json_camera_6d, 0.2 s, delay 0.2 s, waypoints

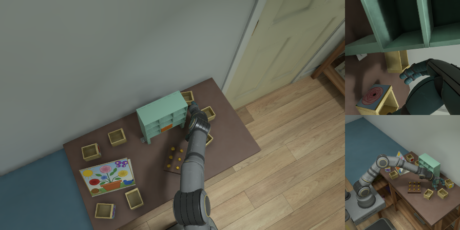R 120 -5 1125, 43 15 89, -45 -82 36, 68, tips 13 -1 104, 20 80 106, 6 79 106. Base. Camera 1098, 2 -41 -91
{"arm": {"position": [0.120, -0.005, 1.125], "rotation": [-0.783, 0.556, 0.280, -0.452, -0.817, 0.357], "gripper": 0.068, "thumb": [0.013, -0.001, 0.104], "index": [0.020, 0.080, 0.106], "middle": [0.006, 0.079, 0.106]}, "base": [0.000, 0.000, 0.000]}

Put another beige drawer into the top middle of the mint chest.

{"arm": {"position": [0.124, -0.001, 1.139], "rotation": [-0.786, 0.550, 0.281, -0.449, -0.821, 0.352], "gripper": 0.067, "thumb": [0.013, -0.001, 0.104], "index": [0.020, 0.079, 0.106], "middle": [0.006, 0.079, 0.106]}, "base": [0.001, 0.001, 0.000]}
